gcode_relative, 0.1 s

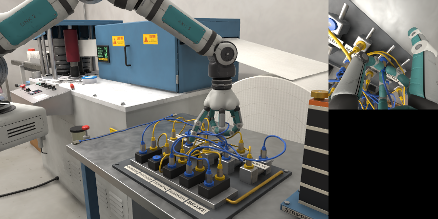R 501 -478 881, -1 -2 -100, -53 -84 2, 10, tips 0 -11 131, 89 -29 145, 10 9 132, -10 12 132, -89 -29 145. Base. Camera -289 -756 1189, 82 50 -26, 51 -86 -3

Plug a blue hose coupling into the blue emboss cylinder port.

G91 G1 X0.0 Y0.0 Z0.0 A0.0 B0.0 C0.0 S0.2
